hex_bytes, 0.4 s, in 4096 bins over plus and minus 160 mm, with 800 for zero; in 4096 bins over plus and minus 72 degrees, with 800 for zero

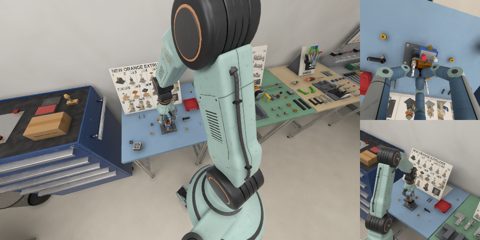R -77 582 413, -2 100 -4, -100 -2 2, 5, tips 0 -11 133, 10 6 133, -9 5 132. Base. Camera 678, 0 82 58, 100 0 0

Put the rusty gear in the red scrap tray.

8007FE7968107C37E1FB6800800800800800800800800800800800800
